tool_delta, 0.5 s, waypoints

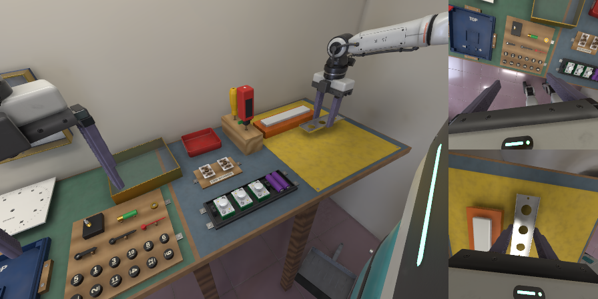R 341 429 681, -1 100 -1, 44 -1 -90, 55. L -243 230 177, 0 100 0, 67 0 75, 128. Base. Camera 474, -5 62 78, 100 9 0

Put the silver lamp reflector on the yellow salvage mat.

R510497501500501500494 L500500500 B500500500
